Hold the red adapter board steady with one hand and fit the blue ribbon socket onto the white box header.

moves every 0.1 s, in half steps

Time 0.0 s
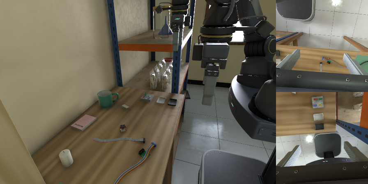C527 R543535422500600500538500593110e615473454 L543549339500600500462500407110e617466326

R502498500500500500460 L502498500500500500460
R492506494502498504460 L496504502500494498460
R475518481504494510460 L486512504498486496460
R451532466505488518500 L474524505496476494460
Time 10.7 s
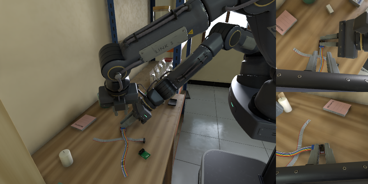C527 R479602375423563489486500599013e585523408 L481577362494590542599500514022e556490339

R502480502
R504460502
R512438500 L504498502
R522430503
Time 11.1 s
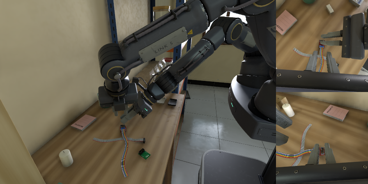C527 R480593375423563489486500599013e587518409 L481578362494590542599500514022e556491339

R526430503e517442517
R524446503
R516472505
hold
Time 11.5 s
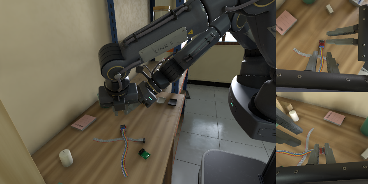C527 R484584376423563489486500599013e590508411 L481577362494590543599500514022e556491339

hold
hold
hold
hold
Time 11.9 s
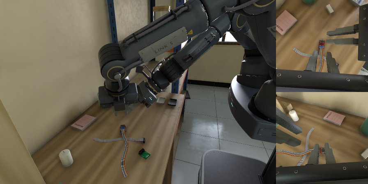C527 R483584376423563489486500599013e590508411 L481578362494590542599500514022e556491339

hold
hold
hold
hold
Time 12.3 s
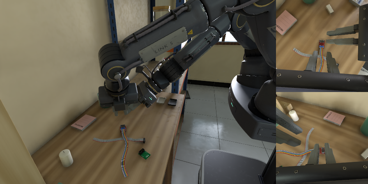C527 R483584376423563489486500599013e590508411 L481578362494590542599500514022e556491339

done
